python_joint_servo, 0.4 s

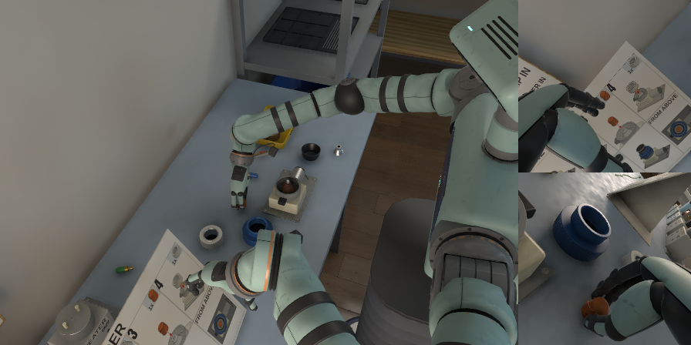R joints 65 28 -67 49 130 -70 -56, 547 -84 19, 0 0 -100, -4 100 0, 15, tips 12 25 104, 20 53 106, 5 53 105. L joints -6 110 22 132 102 -71 74, 382 326 308, 0 0 -100, -100 0 0, 81, tips 13 10 103, 18 -89 104, 3 -90 105. Torso joints 314. Base. Camera 168 637 990, 28 -63 -73, -93 -37 -4
right.servo_j([1.133, 0.494, -1.174, 0.855, 2.262, -1.224, -0.978])
right.gripper.move(0.015)
right.move_thumb(0.012, 0.025, 0.104)
right.move_index(0.020, 0.053, 0.106)
right.move_middle(0.005, 0.053, 0.105)
left.servo_j([-0.113, 1.923, 0.377, 2.311, 1.785, -1.231, 1.290])
left.gripper.move(0.081)
left.move_thumb(0.013, 0.010, 0.103)
left.move_index(0.018, -0.089, 0.104)
left.move_middle(0.003, -0.090, 0.105)
torso.move(0.314)
base.move(0.000, 0.000, 0.000)

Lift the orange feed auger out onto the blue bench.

right.servo_j([1.133, 0.495, -1.174, 0.857, 2.262, -1.224, -0.977])
right.gripper.move(0.026)
right.move_thumb(0.012, 0.018, 0.104)
right.move_index(0.020, 0.060, 0.106)
right.move_middle(0.005, 0.060, 0.105)
left.servo_j([-0.113, 1.922, 0.377, 2.311, 1.785, -1.233, 1.290])
